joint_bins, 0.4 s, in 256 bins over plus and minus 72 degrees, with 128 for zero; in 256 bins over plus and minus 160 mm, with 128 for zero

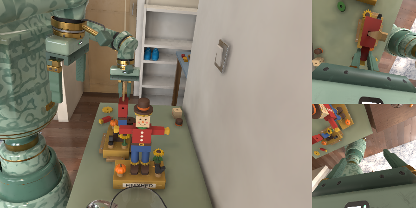R joints 125 57 -94 121 -107 126 -159, 361 -243 394, -9 0 -100, 0 -100 0, 110. L joints 69 35 -68 117 113 -120 -144, 411 104 200, 3 -13 -99, -99 -17 0, 19. Torso joints 340. Base. Camera 604 -717 635, -7 88 -48, 99 12 8

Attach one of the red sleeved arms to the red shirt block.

128 128 128 128 128 128 128 255 128 128 128 128 128 128 128 70 128 128 128 128
